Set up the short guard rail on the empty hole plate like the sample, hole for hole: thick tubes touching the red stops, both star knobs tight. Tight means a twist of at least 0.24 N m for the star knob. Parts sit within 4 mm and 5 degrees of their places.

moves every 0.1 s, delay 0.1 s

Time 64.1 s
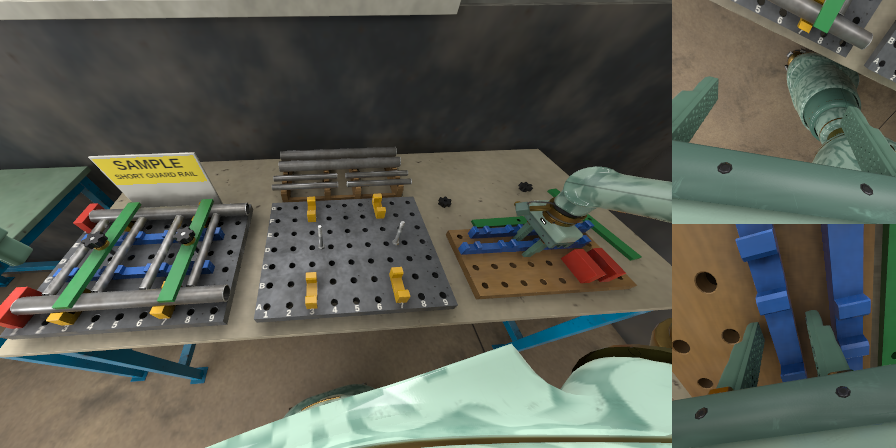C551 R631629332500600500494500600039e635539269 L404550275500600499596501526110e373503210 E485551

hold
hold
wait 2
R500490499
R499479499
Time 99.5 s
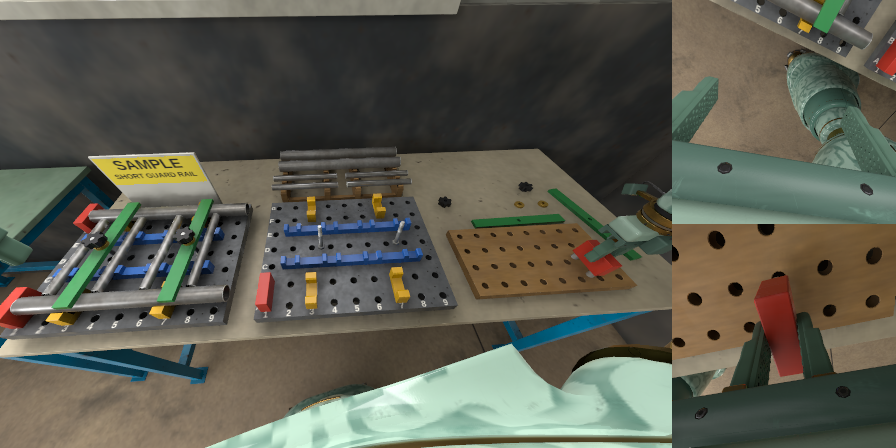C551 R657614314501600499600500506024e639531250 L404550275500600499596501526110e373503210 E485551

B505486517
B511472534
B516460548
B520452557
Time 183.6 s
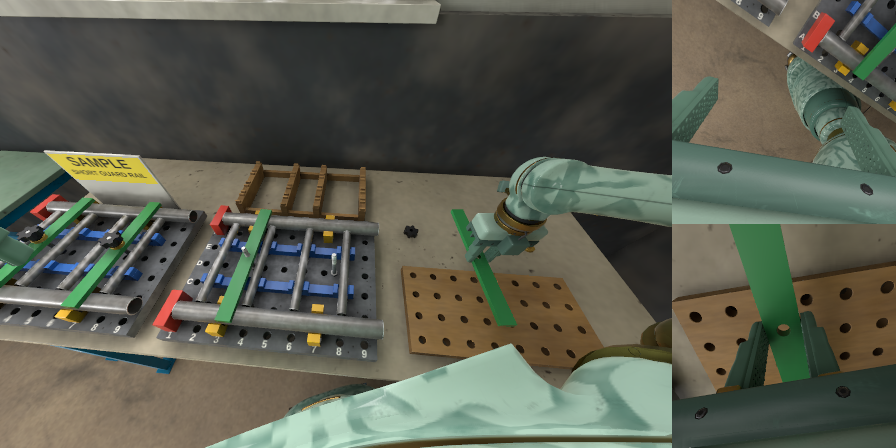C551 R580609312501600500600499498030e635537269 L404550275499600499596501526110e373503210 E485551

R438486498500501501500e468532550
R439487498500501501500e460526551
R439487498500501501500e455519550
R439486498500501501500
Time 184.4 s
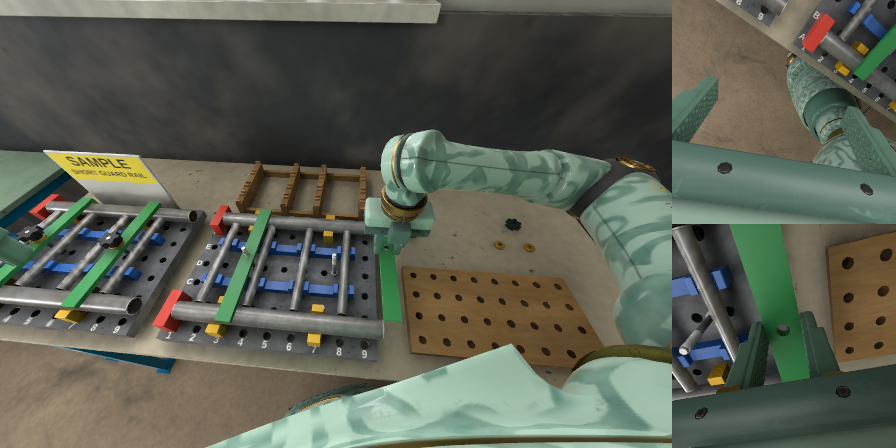C551 R527598311500600500600500493030e598553310 L404550275499600499596501526110e373503210 E485551

R452493497500501501500
R462500498
R477506499
R490510500
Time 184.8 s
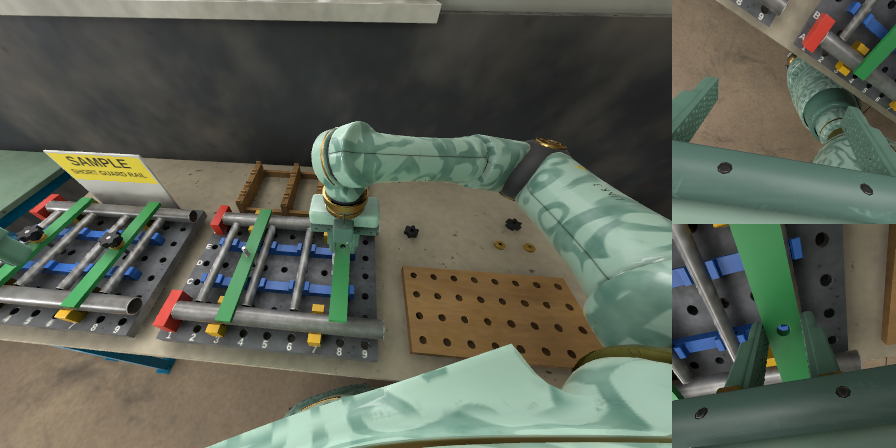C551 R507596310501600501600500491030e576552318 L404550275499600499596501526110e373503210 E485551

R498507500
hold
hold
hold
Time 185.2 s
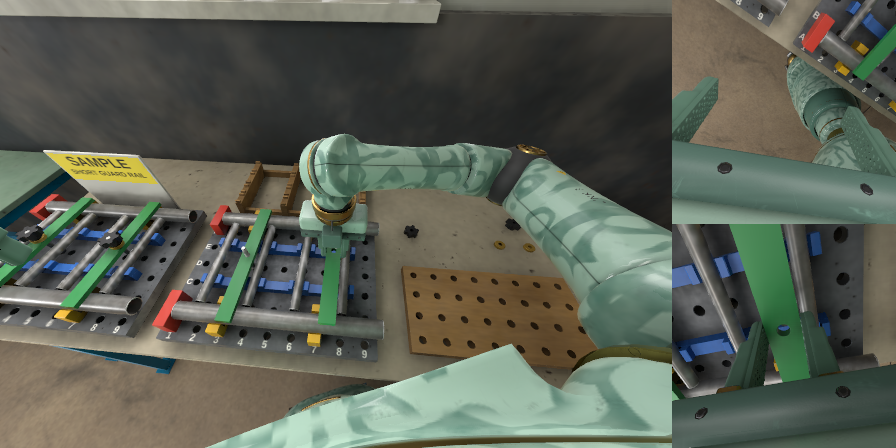C551 R502600310500600501600500492030e574555318 L404550275500600499596501526110e373503210 E485551

hold
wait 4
R501500499500501500500
R501503499
R501504499499501500500
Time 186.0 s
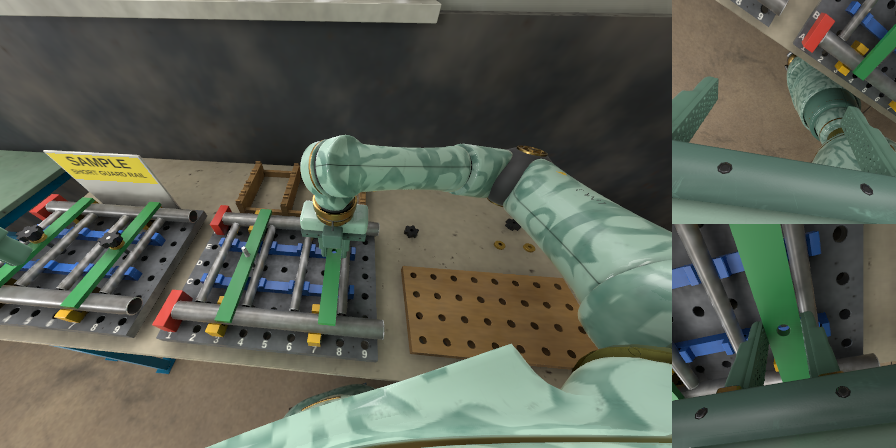C551 R503601310500600501600500491030e574555318 L404550275500600499596501526110e373503210 E485551

R501504500
hold
R500499499
hold
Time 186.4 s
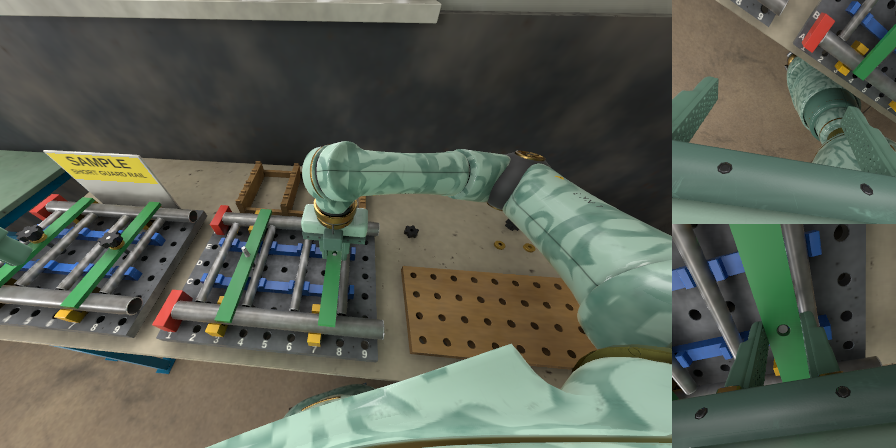C551 R503603310500600500599500490030e574557317 L404550275500600499596501526110e373503210 E485551

hold
R500503500
R500510500e500512496
R501513499
R501512499
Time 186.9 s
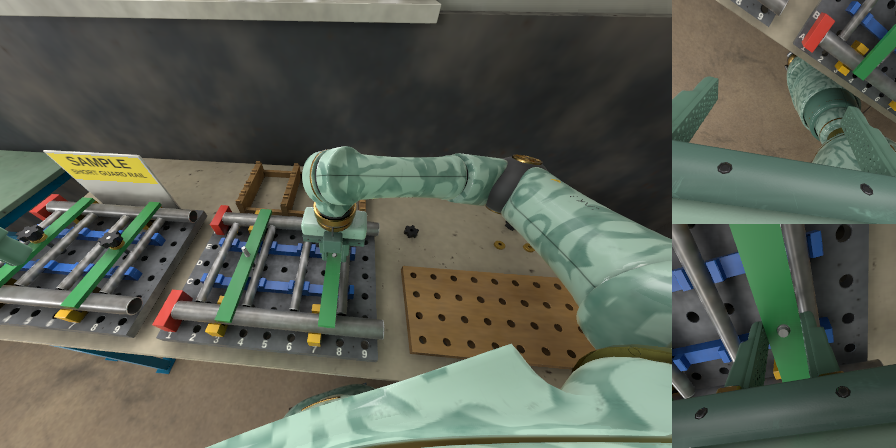C551 R503606310500600500599500490030e574559316 L404550275500600499596501526110e373503210 E485551

R500510499
R501508500
R501504500
hold
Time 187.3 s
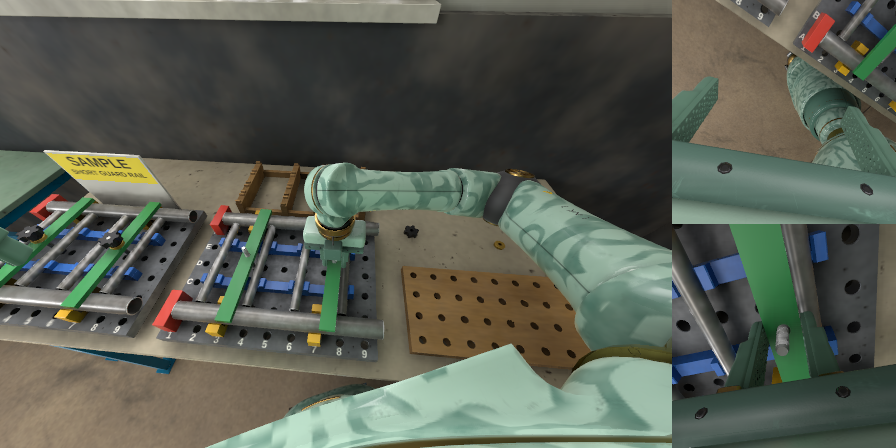C551 R503611310500600500600500490030e575564315 L404550275500600499596501526110e373503210 E485551

hold
R500501499500500500512
hold
hold
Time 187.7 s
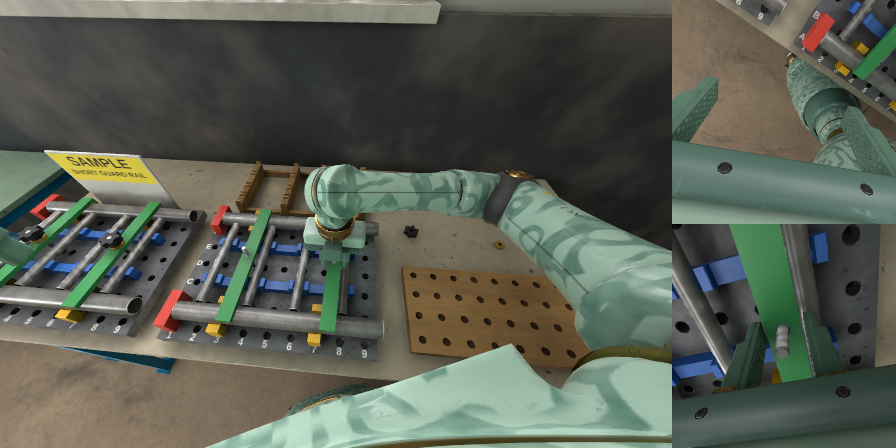C551 R503612310500600500600500490042e575564315 L404550275500600499596501526110e373503210 E485551

hold
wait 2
R501485500
R503470500500499500506
R512464502500496500500e510474506
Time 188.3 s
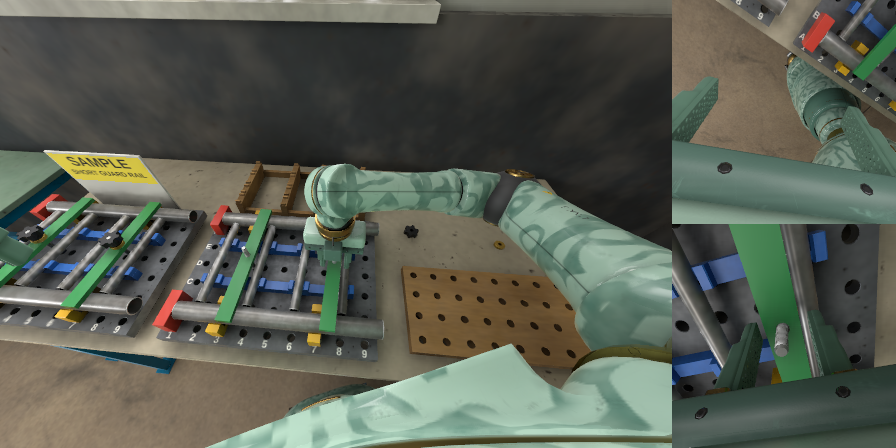C551 R503609310500600500600500490042e575562315 L404550275500600499596501526110e373503210 E485551

R526466505500493500500e523478501
R543482510500488500500e541490491
R556500513500484499500e554504480
R562509514500483499500e557511471
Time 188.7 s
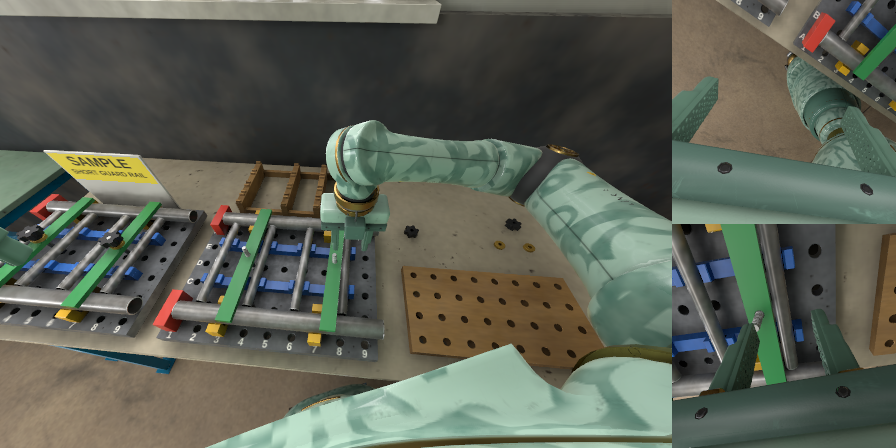C551 R514597313499600500600501501048e586554315 L404550275500600499596500526110e373503210 E485551

R563511515500482499500
R563511515500482499500
R563512514501482499500
R563512514501482499500
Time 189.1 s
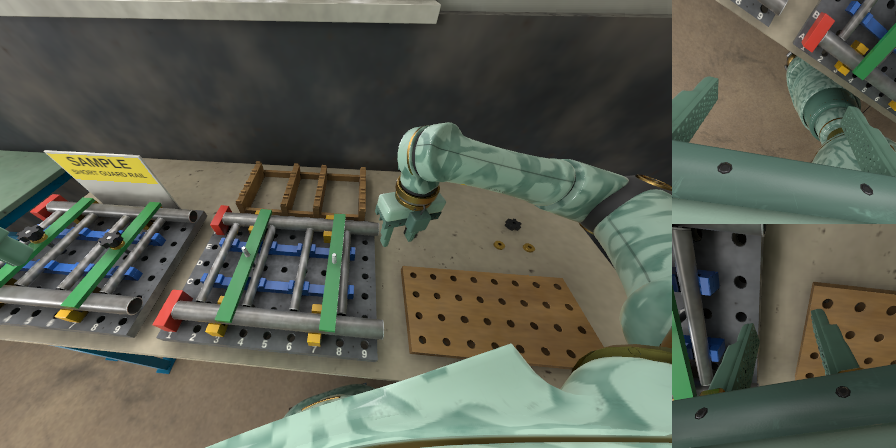C551 R540601319499600500596501528048e610557301 L404550275500600499596500526110e373504210 E485551

R563511514501482498500
R562510514500483499500
R561510514500483499500
R561510514501482499500
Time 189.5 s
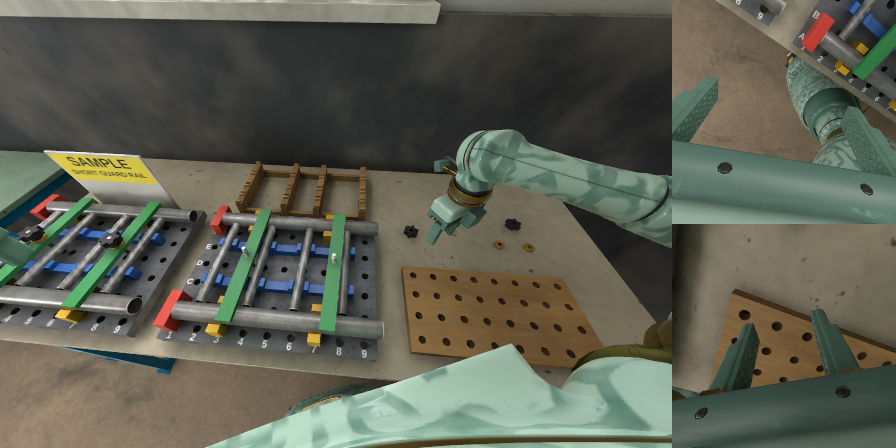C551 R567606325499600500585501552048e627551283 L404550275500600499596500526110e373503210 E485551

R561510514501482499500
R561510514501482499500
R561510514500482499500
R559510513500482499500
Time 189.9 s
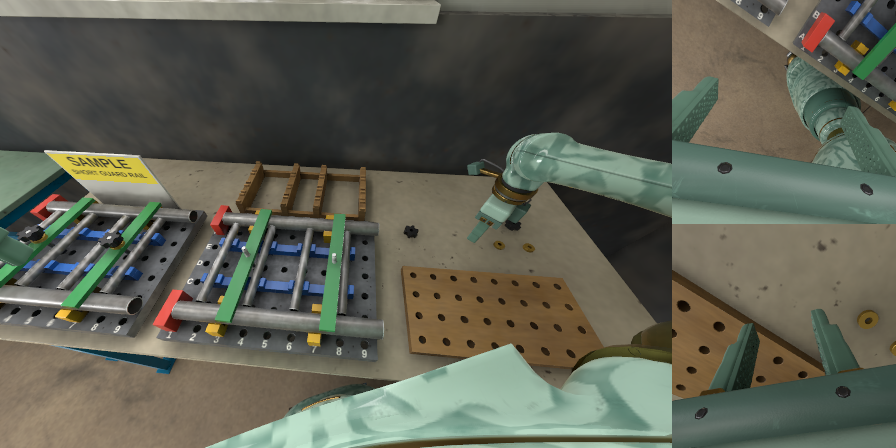C551 R594611331500600500569500573048e634541273 L404550275500600499596500526110e373503210 E485551

R556512512501483500500
R546516510501486500500
R535519508500490499500
R518519504500494499500
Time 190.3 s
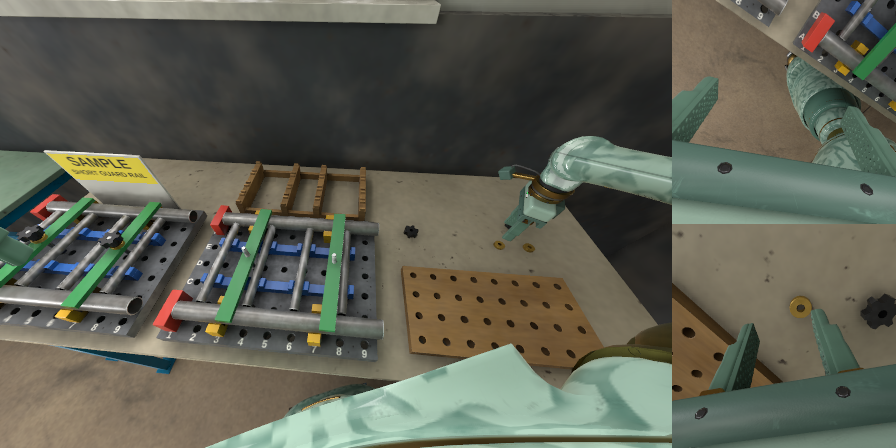C551 R618616337500600500549500587048e635539270 L404550275500600499596500526110e373503210 E485551

R505517501
R500510500
R499503500
hold
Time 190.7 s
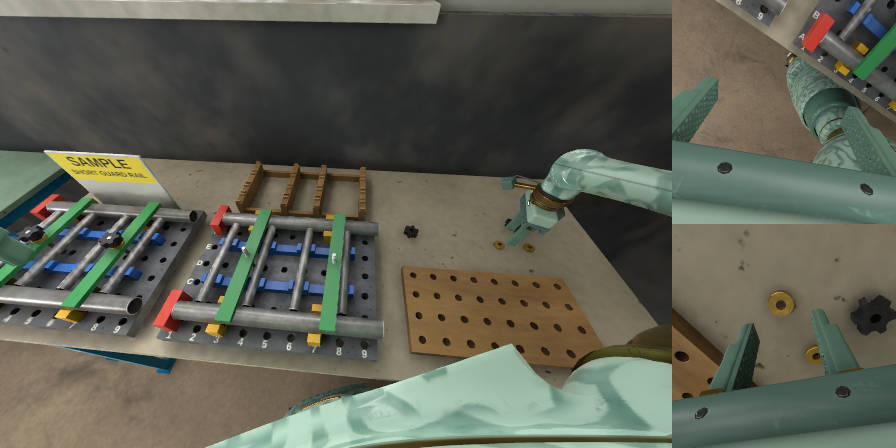C551 R623623338500600500544500590048e634542271 L404550275500600499596501526110e373503210 E485551

hold
hold
hold
R498509498
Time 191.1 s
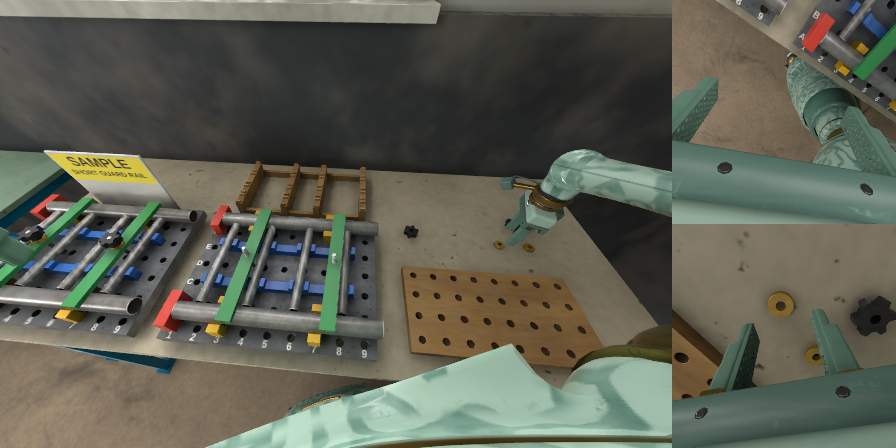C551 R623623338500600500544500590048e634542271 L404550275500600499596501526110e373503210 E485551

R497517498
R498520499
R499519499
R500516499
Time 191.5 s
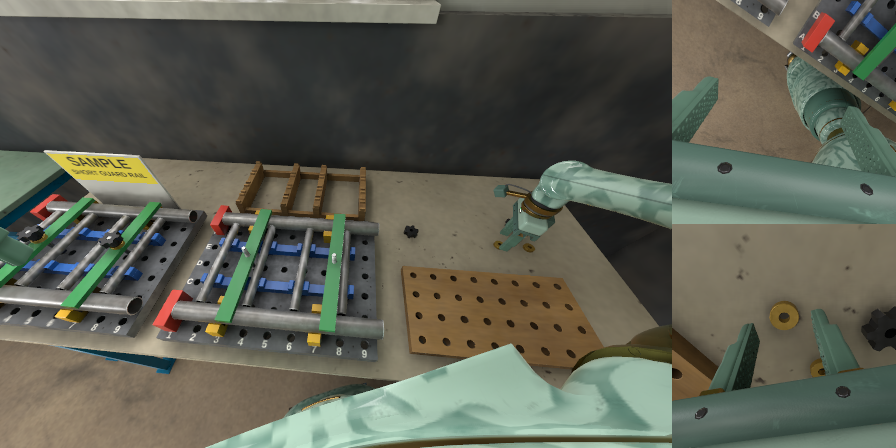C551 R622630337500600500544500590048e633545272 L404550275500600499596501526110e373503210 E485551

R500513500
hold
R500502499
hold
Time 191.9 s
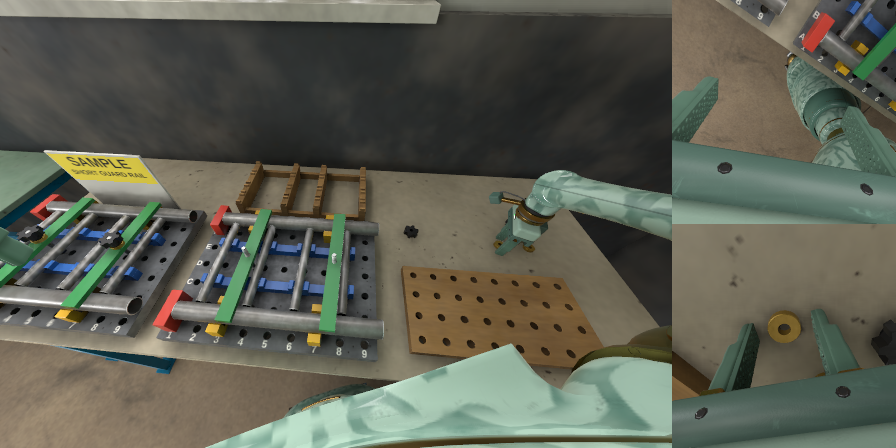C551 R622635337500600500544500590048e632548273 L404550275500600499596501526110e373503210 E485551

hold
R500500500500500500460
R500500500500500500460
R499499500500500500460
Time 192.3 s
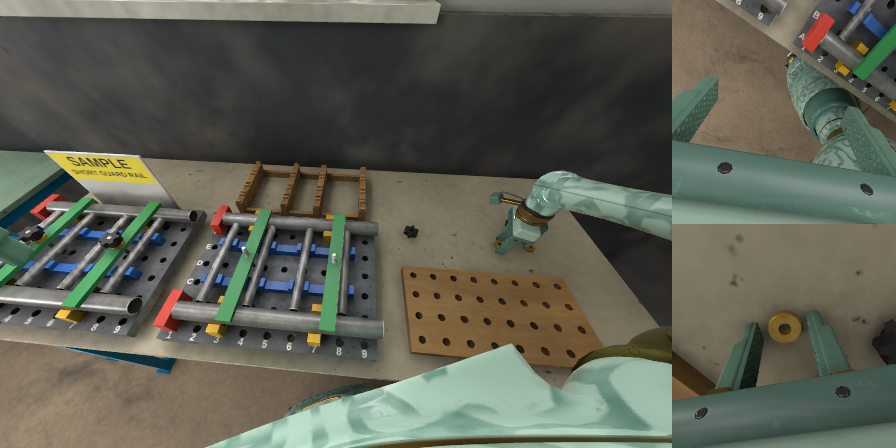C551 R622635337500600500544500590028e632548273 L404550275500600499596501526110e373503210 E485551

hold
hold
hold
R500490500
R499480499
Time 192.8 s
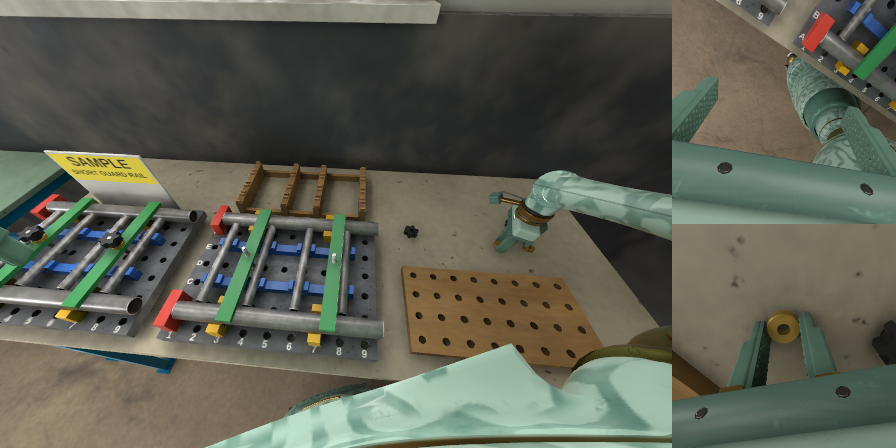C551 R622635337500600500544500590027e632548273 L404550275500600499596501526110e373503210 E485551

R491471498
R480467497
R463471495
R449478493500500501500
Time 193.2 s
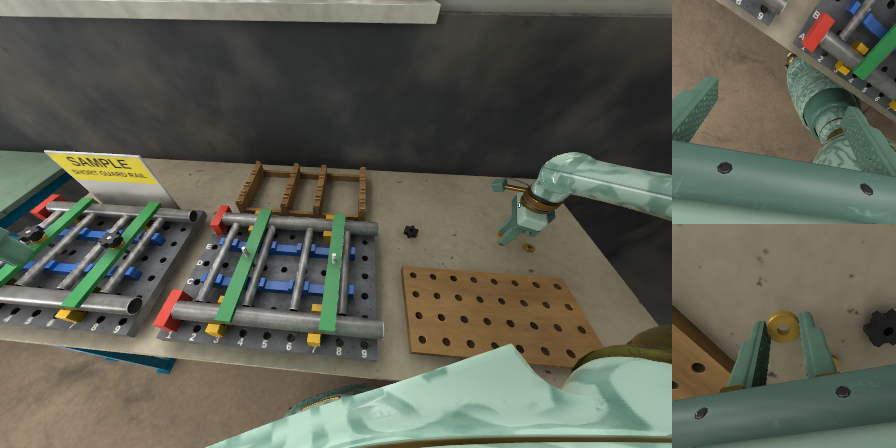C551 R616622336501600500545499590027e634542271 L404550275500600499596501526110e373503210 E485551

R442483492
R440487491
R439489492
R439489492
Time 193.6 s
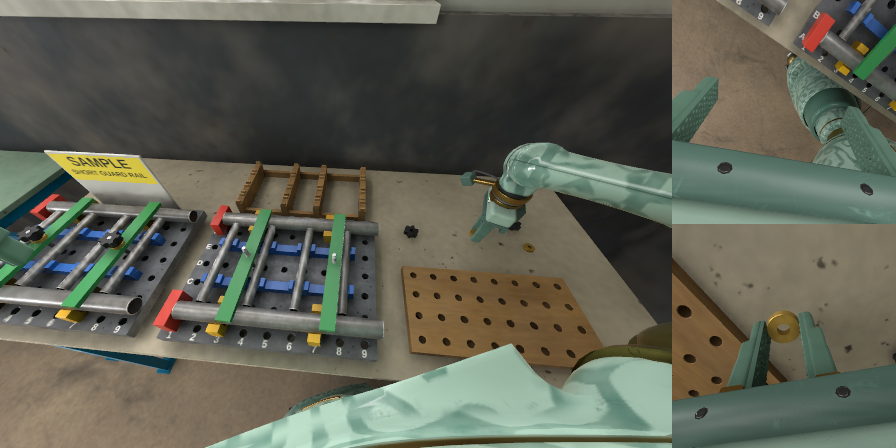C551 R590615333500600501544499590027e633545274 L404550275499600499596501526110e373503210 E485551

R440489492
R440489491
R440489491
R440488492
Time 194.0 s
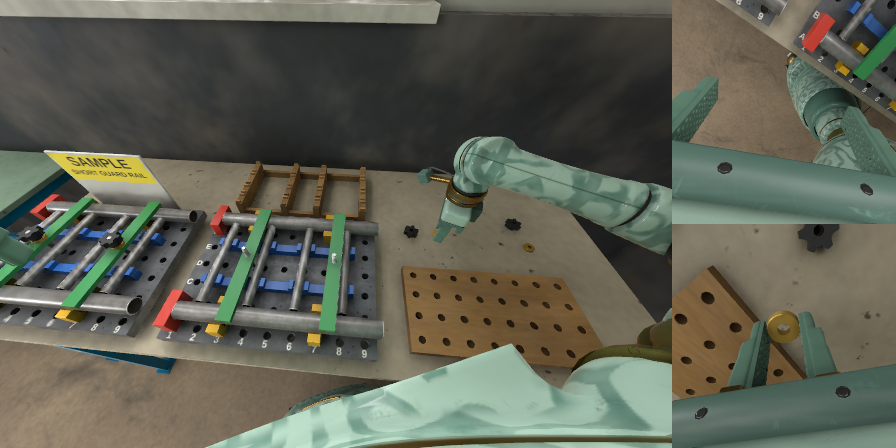C551 R564611330500600501544499590027e624556285 L404550275499600499596501526110e373503210 E485551

R439488492
R440489491
R440489491
R440488491
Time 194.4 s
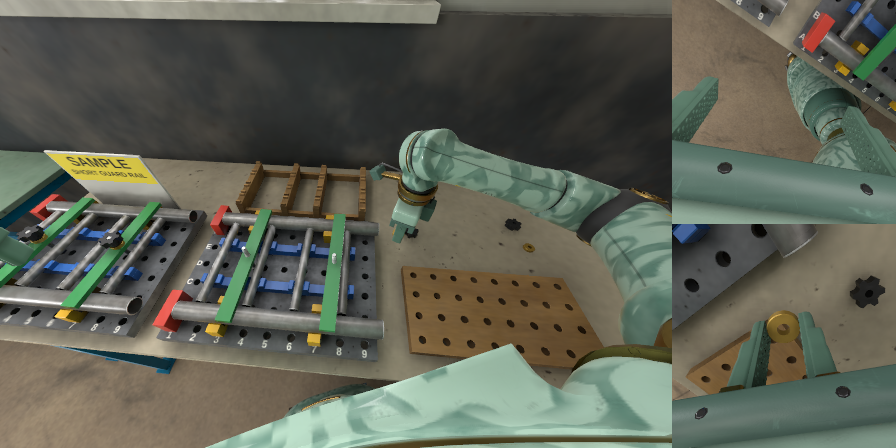C551 R538606326501600501544499590027e607561301 L404550275499600499596501526110e373503210 E485551

R440488491
R440488491
R440488491e444494520
R440488491e442495514
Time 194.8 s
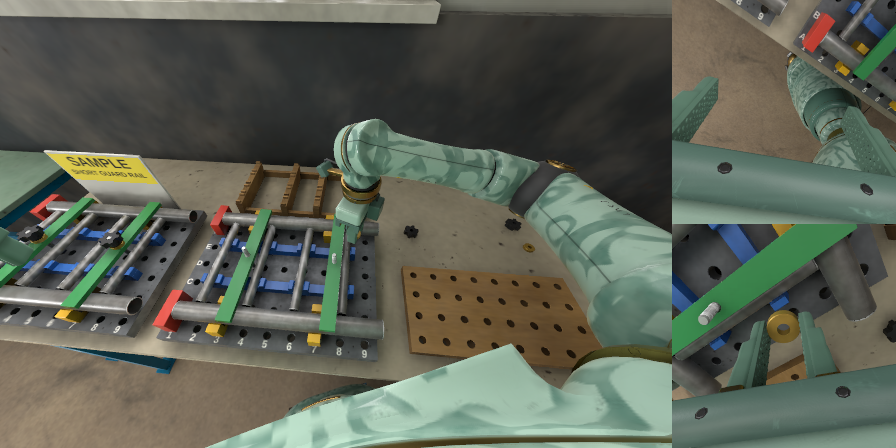C551 R511601323501600501544499590027e584559314 L404550275499600499596501526110e373503210 E485551

R440488491e442493509
R440488491e441491504
R441489491e443491499
R440489491e442491494
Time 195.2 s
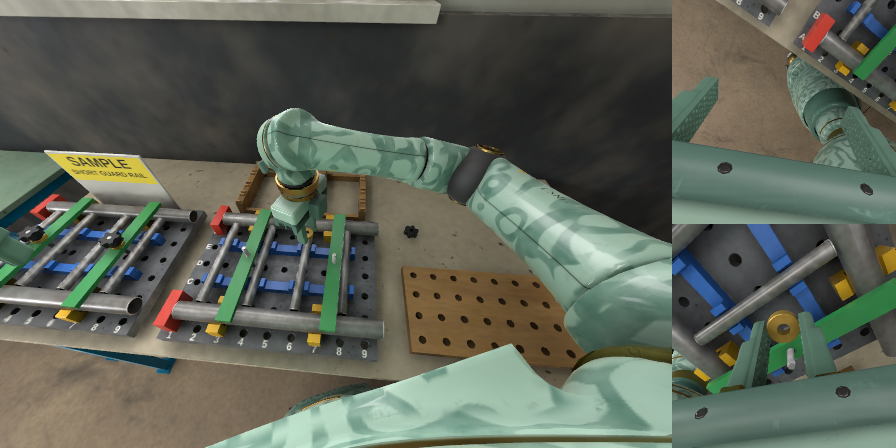C551 R485596319502600501544498590027e558555319 L404550275499600499596501526110e373503210 E485551

R441491491e444493489
R444495492499500501500e447495484
R455504494e457502483
R467513495
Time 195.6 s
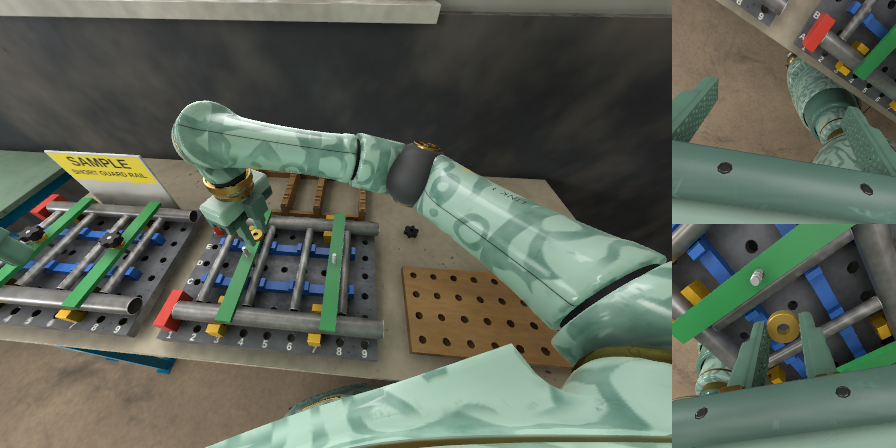C551 R460593316502600500544499590027e533551314 L404550275499600499596501526110e373503210 E485551

R481517498
R493515500
R499510500
R501504500
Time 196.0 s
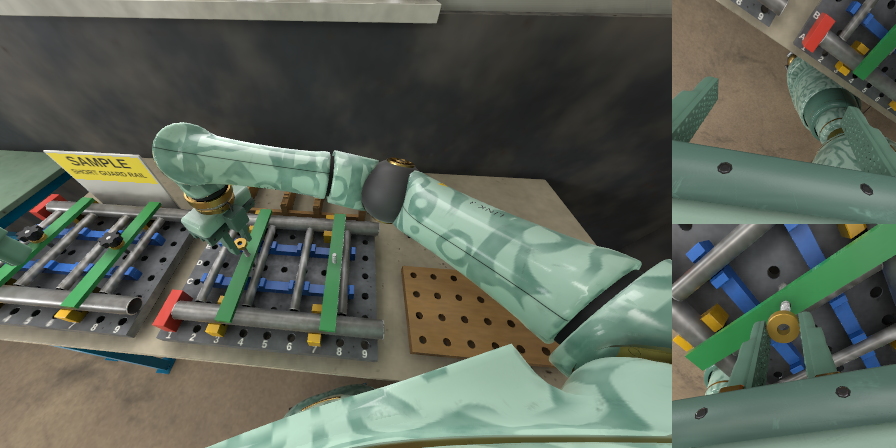C551 R453599315501600501544499590027e524554309 L404550275500600499596501526110e373503210 E485551

R501501500
hold
hold
R501502501
R501504501
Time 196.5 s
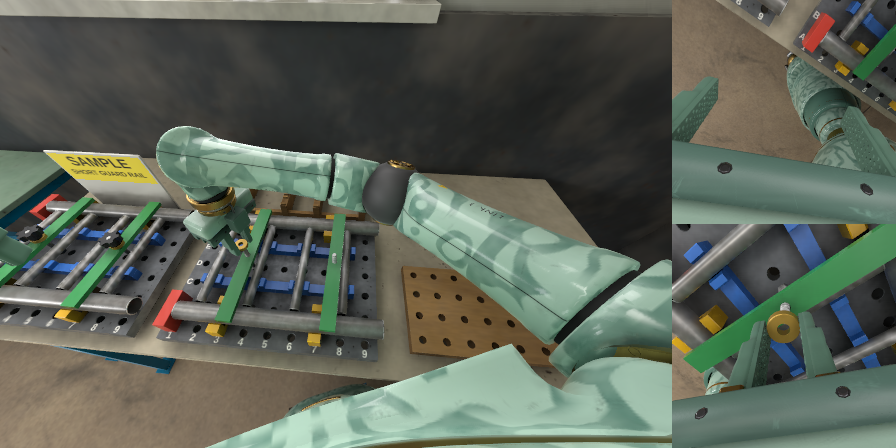C551 R453600315501600501544499590027e524555309 L404550275500600499596501526110e373503210 E485551

R501504501
R501504500
R500504499
R500504499
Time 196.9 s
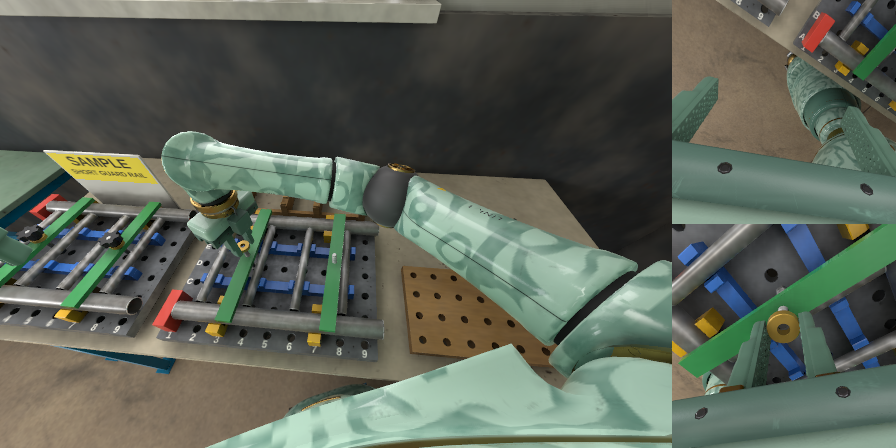C551 R453602315501600501544499590027e524556309 L404550275500600499596501526110e373503210 E485551

hold
hold
hold
R500507500
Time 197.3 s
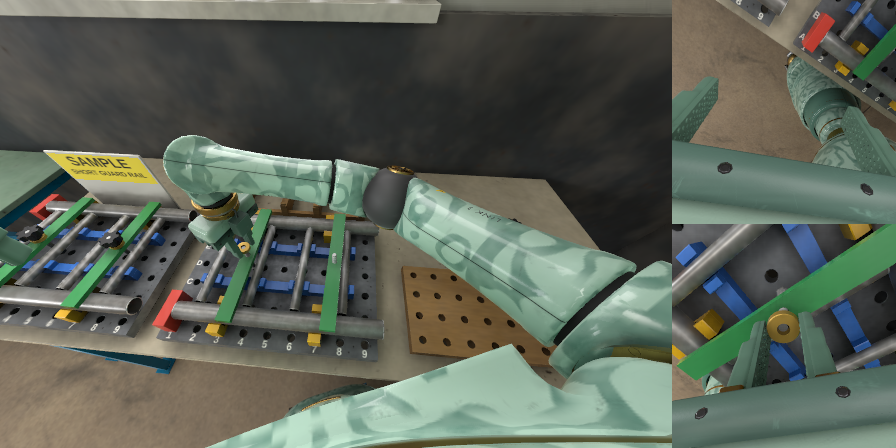C551 R453603315501600501544499590027e524557308 L404550275500600499596501526110e373503210 E485551

R500513500
R501514500
R501512500
hold
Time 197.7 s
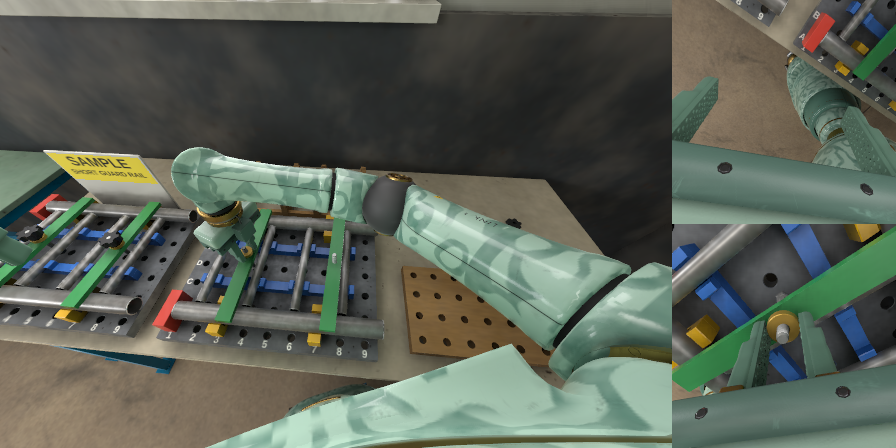C551 R453608315501600500544499590027e524560308 L404550275500600499596501526110e373503210 E485551

R500501500
hold
hold
R501500500500500499513
hold
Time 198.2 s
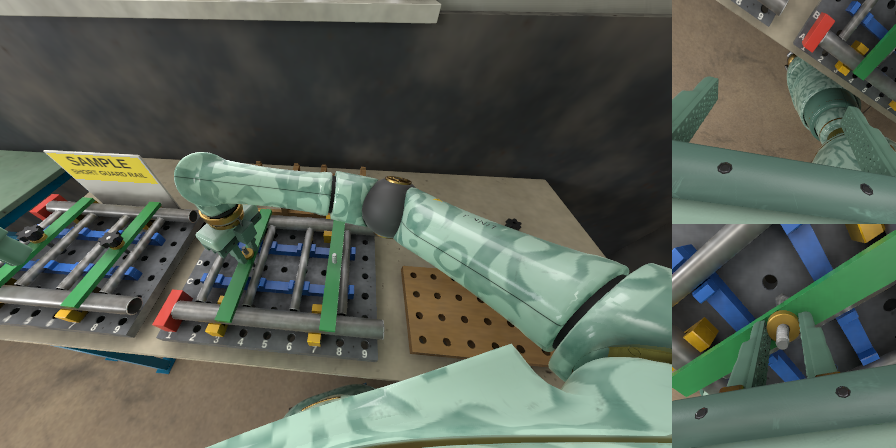C551 R453609315501600501544499590027e524561307 L404550275500600499596501526110e373503210 E485551

R500500499500500500500
R500500499
hold
hold
R500486500
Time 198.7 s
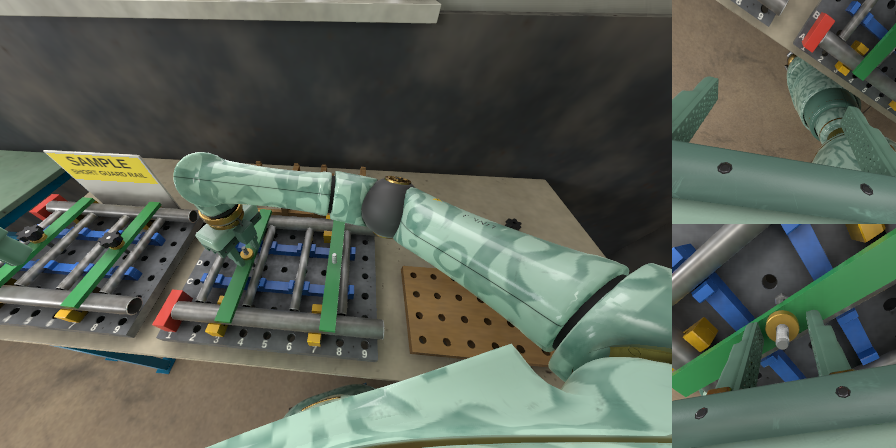C551 R453609315501600501544499590040e524561307 L404550275500600499596501526110e373503210 E485551

R502471500500500500508
R513462501
R527461502500501500500
R544475505500502500500e541488520
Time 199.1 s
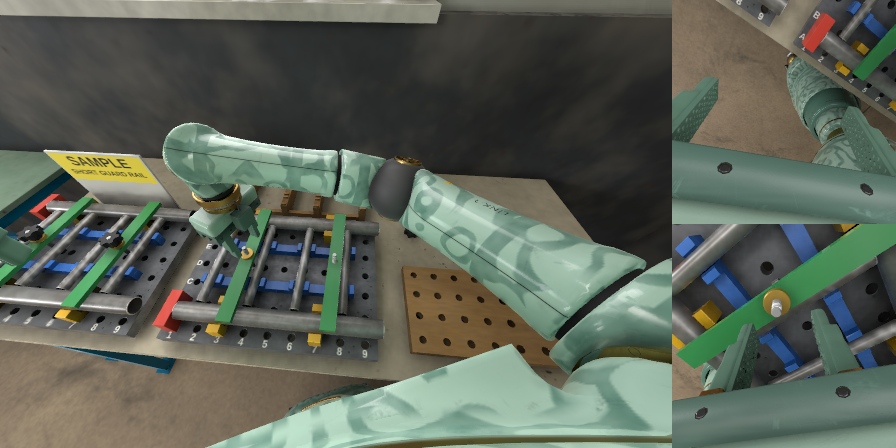C551 R457597316501600501544499590048e527554311 L404550275500600499596500526110e374503210 E485551

R557493507500503500500e554501518
R562504507499503500500e560506514
R564508507499503499500e562507509
R563509507499503499500e561507503
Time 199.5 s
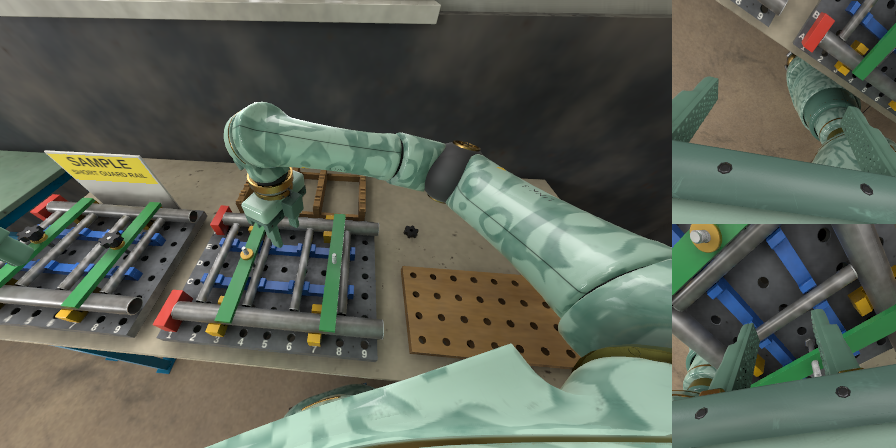C551 R481594318500600501548499588048e548553318 L404550275500600499596500526110e373503210 E485551

R563509507499503499500e562506498
R564509506499503499500e561506492
R564508506500503499500e560506486
R563508507500503499500e559505481
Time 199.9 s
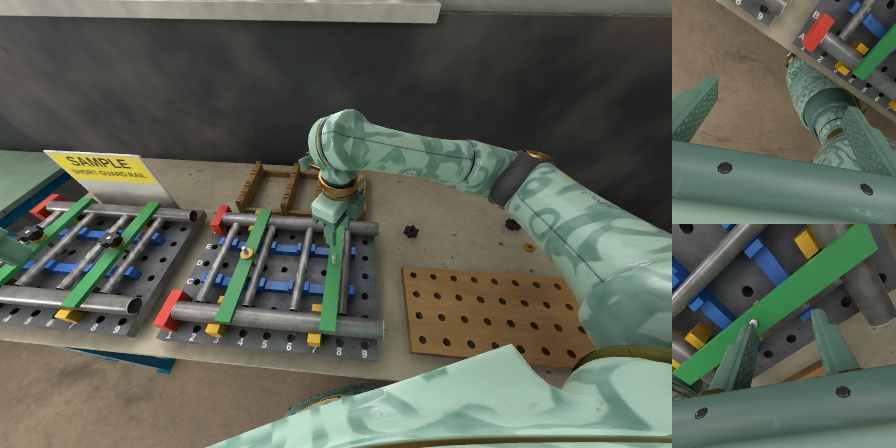C551 R508598321500600500552500585048e576556317 L404550275500600499596500526110e373503210 E485551

R563509507500503499500e558504476
R564510507499503499500e556502470
R564509507499503499500
R563509506500503499500
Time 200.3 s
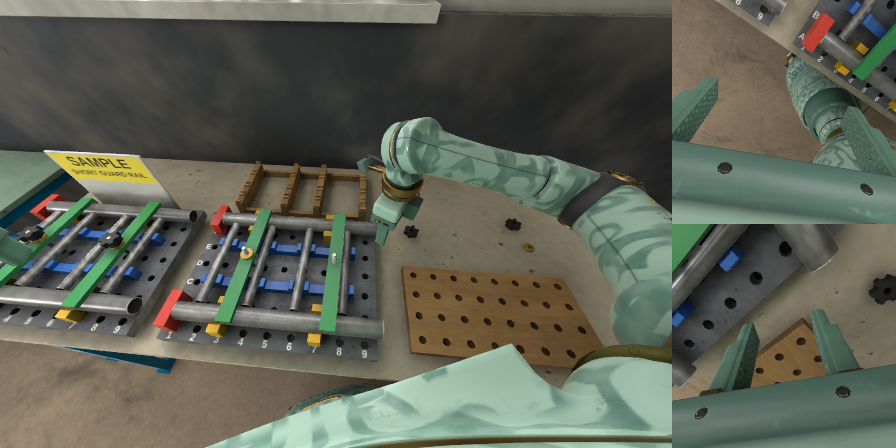C551 R535602324500600500556500583048e601558307 L404550275500600499596500526110e373504210 E485551

R564509506500503499500
R563508507500503499500
R562508507
R562508506500502500500
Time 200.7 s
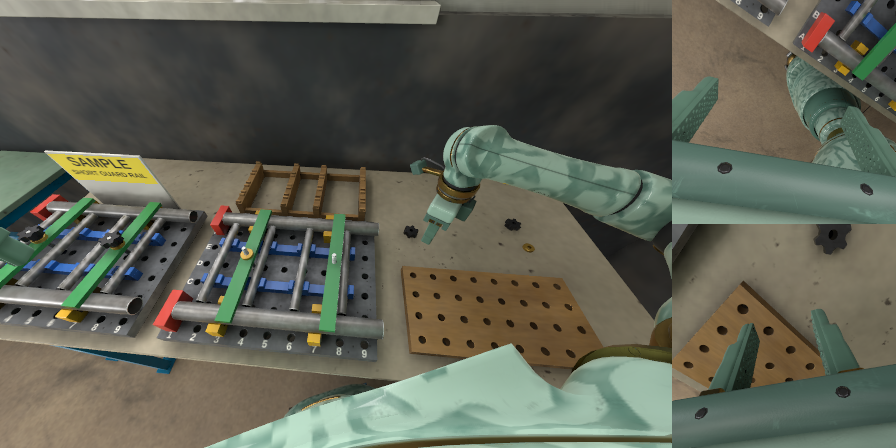C551 R563606327500600500559500581048e621554290 L404551275500600499596500526110e373504210 E485551

R562508506500503500500
R561507507501503500500
R562507507501503499500
R563508507500503499500
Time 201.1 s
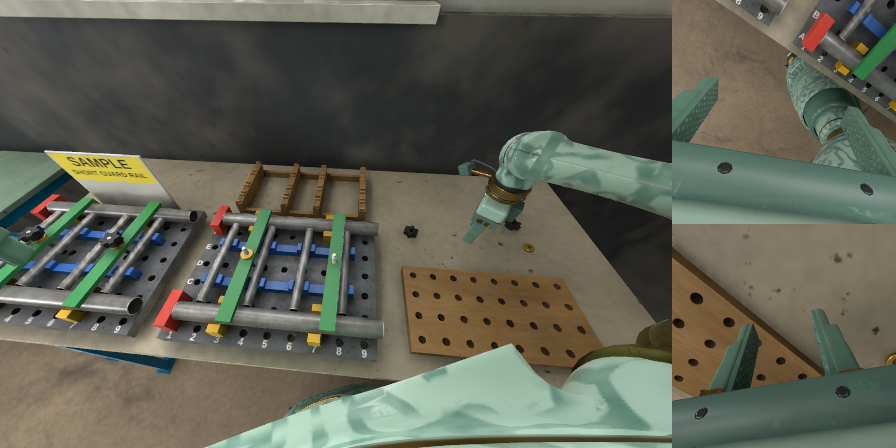C551 R590609330500600500562500578048e632543275 L404551275500600499596500526110e373504210 E485551

R562508506500503500500
R561508506500503500500
R561508507
R560508506500502500500
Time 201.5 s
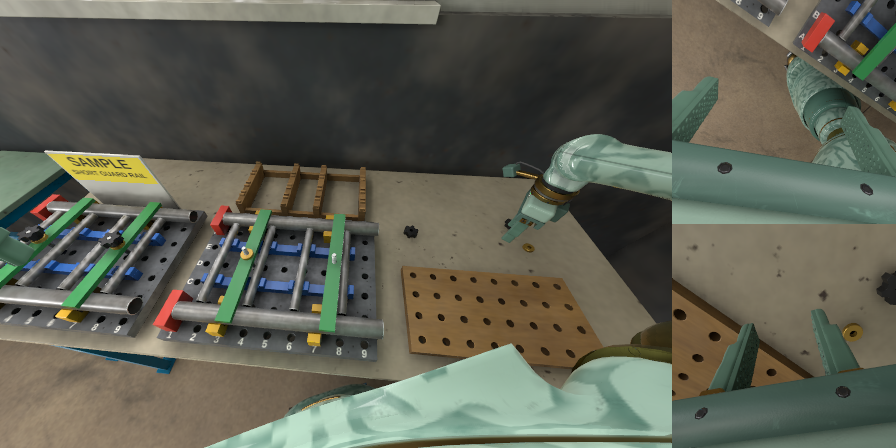C551 R617613333500600499566501575048e636535268 L404551275500600499596500526110e373504210 E485551

R557509506501503500500
R547514505501503499500
R534518503
R518519502
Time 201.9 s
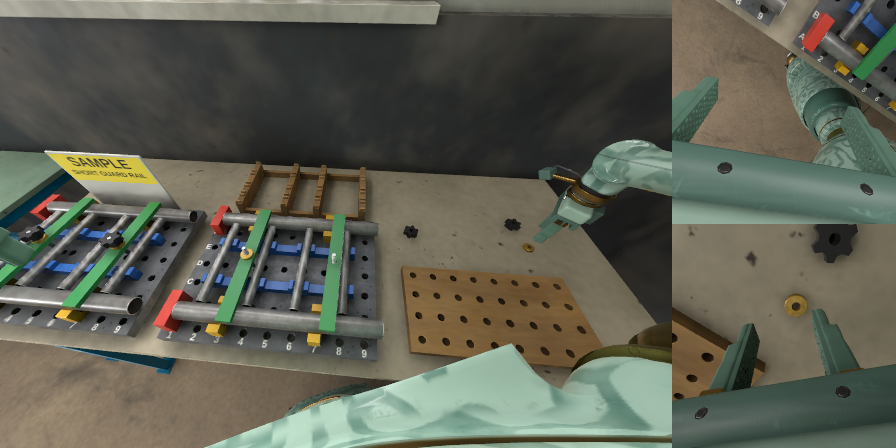C551 R640618335500600500568500573048e636536268 L404550275500600499596500526110e373503210 E485551

R505517501
R499510500
hold
hold
